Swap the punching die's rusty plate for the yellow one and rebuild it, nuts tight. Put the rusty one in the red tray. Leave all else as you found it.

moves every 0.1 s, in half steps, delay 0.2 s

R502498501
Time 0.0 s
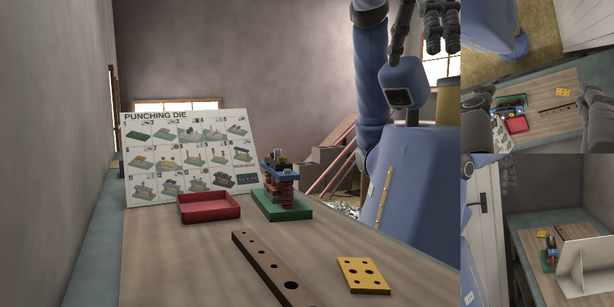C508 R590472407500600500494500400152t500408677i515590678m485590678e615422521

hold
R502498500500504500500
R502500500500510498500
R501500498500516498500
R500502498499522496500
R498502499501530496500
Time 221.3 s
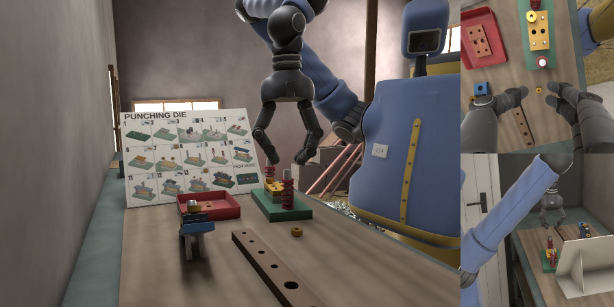C508 R530523416500600500600500501032t500472676i515527678m485527678e523412525

R510526456500462502500e513504454
R507542471498464500500e500512465
R503554487498464500500
R501556496498464500500
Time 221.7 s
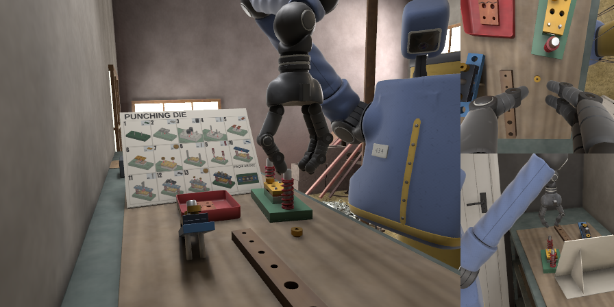C508 R532526405500600501596500529032t500472676i515527678m485527678e528412514

R502556500498464500500
R504556499498464500500
R504554499500466500500
R504552499500470500500
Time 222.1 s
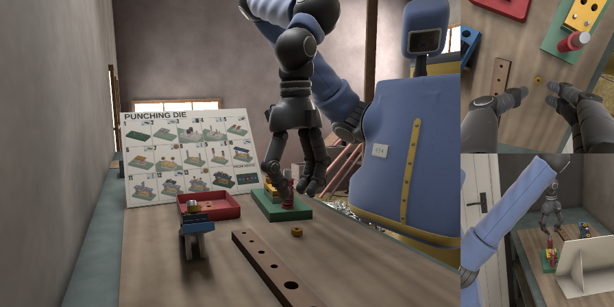C508 R532538404500600500585500553032t500472676i515527678m485527678e525416510

R504540499500480500500e491516488
R502524500e494510493
R502510501
hold
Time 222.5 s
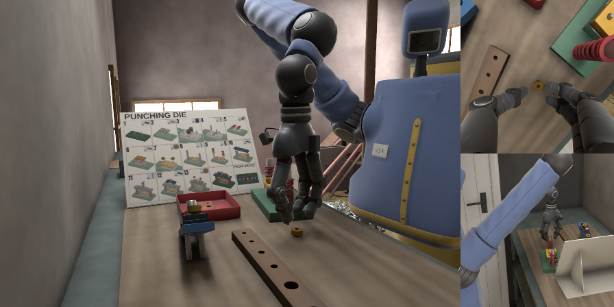C508 R532549403500600500572500570032t500472676i515527678m485527678e523420507

hold
hold
hold
R503508497
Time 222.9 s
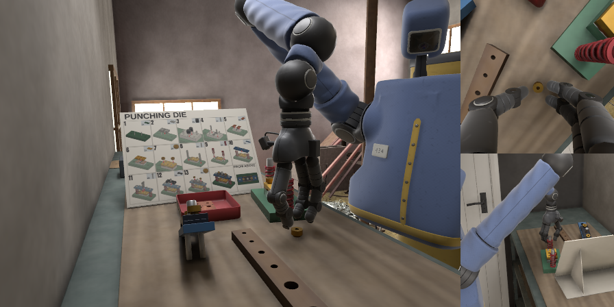C508 R532551404500600500571500570032t500472676i515527678m485527678e523420506

R503518495t500502500i500497500m500497500
R501526496t500505499i500496499m500496499
R501526498t500502500i500498500m500498500
R504518499t500507498i500494498m500494498
R504510499t500498501i500501501m500501501
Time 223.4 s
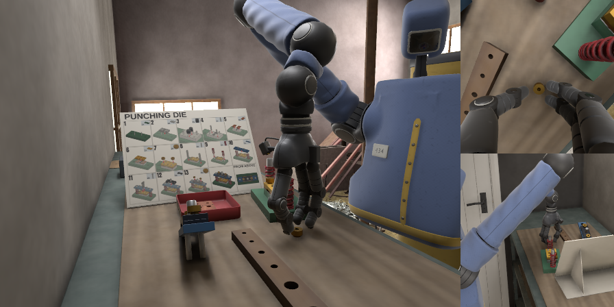C508 R532554403500600500571500570029t500474676i515525678m485525678e521422505

Rt500505499i500495499m500495499
Rt500497501i500502501m500502501
R502500500t500501501i500498501m500498501
Rt500502501i500497501m500497501
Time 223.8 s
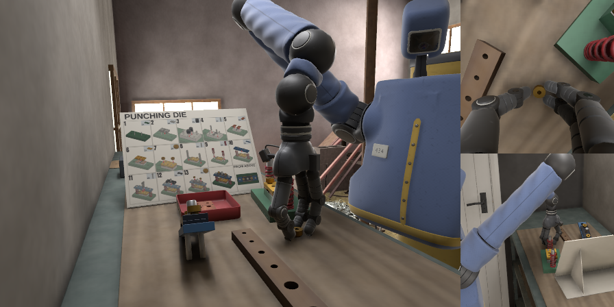C508 R532557403500600500572500570021t500478675i515522677m485522677e520424504

hold
Rt500504500i500495500m500495500
Rt500504500i500495500m500495500
Rt500504500i500495500m500495500
Rt500499500i500500499m500495500
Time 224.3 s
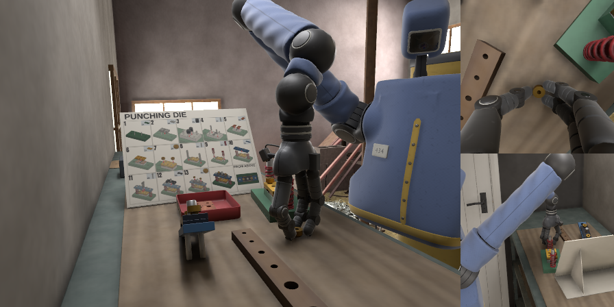C508 R532557403500600500572500570017t500480676i515519678m485519678e520424504

Ri500501500m500498500
Rt500511496i500491497m500492497
Rt500523490i500482493m500484493
Rt500530485i500476490m500478489
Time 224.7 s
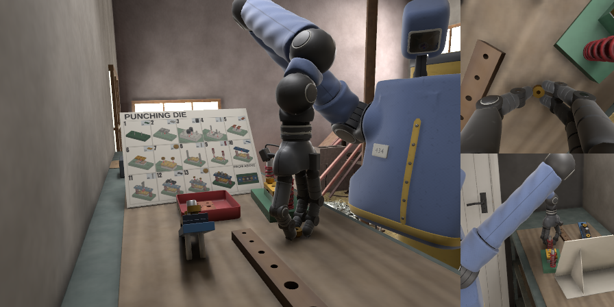C508 R532557403500600500572500570014t500480676i515518678m485515678e520424504

Rm500478490
Ri500477490m500478490
hold
Rt500526487
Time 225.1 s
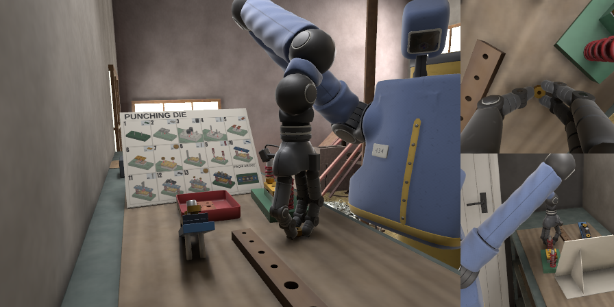C508 R532557403500600500572500570008t500484675i515516677m485514677e520424504

R502498500
R502486500
R502466500
R504434499e521468520
R504408501e533454525
R504392499e538452528
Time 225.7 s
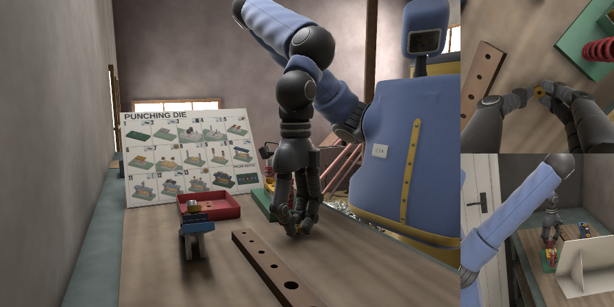C508 R532554403500600500572500570008t500484675i515516677m485514677e521422505

R502392501e538454528
R502406510e534460531
R502424526
R504454557
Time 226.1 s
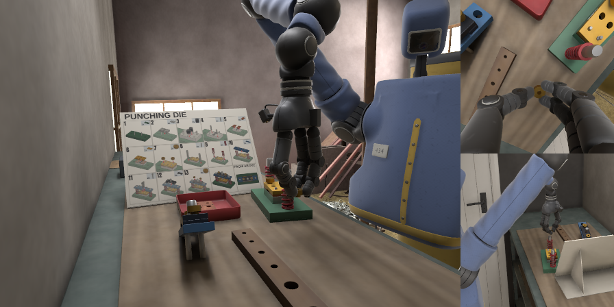C508 R532534403500600500572500570008t500484675i515516677m485514677e529412511

R504478585
R505492604e484490596
R506498608e487492600
R507500605e488496595
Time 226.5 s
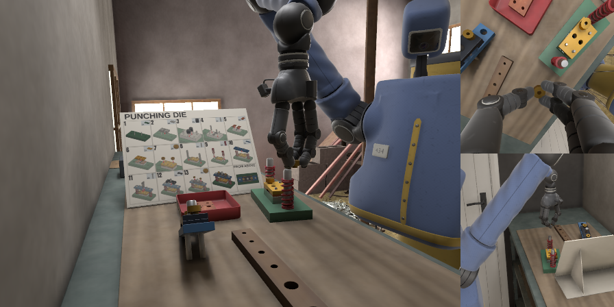C508 R533523415500600500572500570008t500484675i515516677m485514677e531406525

R507506595e486502588
R505526573e482512560
R503548547e474520529
R503560522
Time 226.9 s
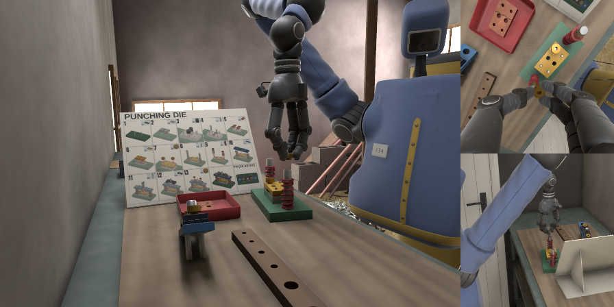C508 R534523437500600499572501570008t500484675i515516677m485514677e529405546

R503558505
R504544499
R504528499
hold
